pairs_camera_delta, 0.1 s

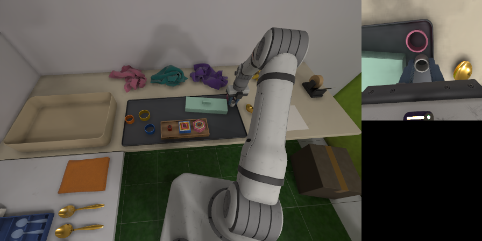R 310 -109 953, 0 55 83, 100 -6 4, 30. Camera 1559, 0 -56 -83

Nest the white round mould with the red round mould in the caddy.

position x=+0 y=-6 z=-8 grip=-10
